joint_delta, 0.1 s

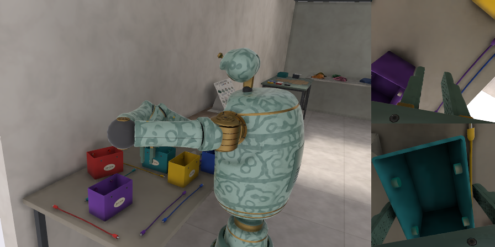R joints 56 6 -41 86 146 160 -27, 516 -71 93, 1 0 -100, -4 100 0, 110. L joints 101 47 -94 121 -123 107 -31, 412 182 169, -1 1 -100, -95 -32 1, 26. Torso joints 303. Base. Camera -208 1049 688, 44 -84 -31, -88 -48 6

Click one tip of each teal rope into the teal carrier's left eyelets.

R524516483526504532500500 L514516472434502492391500 B500500500
